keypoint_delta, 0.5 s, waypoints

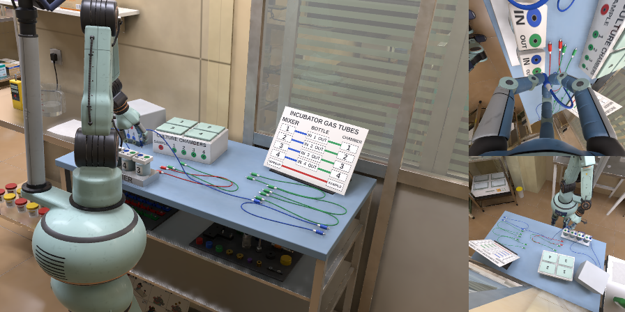R -318 732 1689, 38 89 24, 77 -45 45, 8, tips 0 -13 145, 9 6 145, -10 6 145. Base. Camera 897, 2 42 91, 100 -5 0

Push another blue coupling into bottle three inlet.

R496502502503498502497502498t500514492i474491482m526489482 B500500500
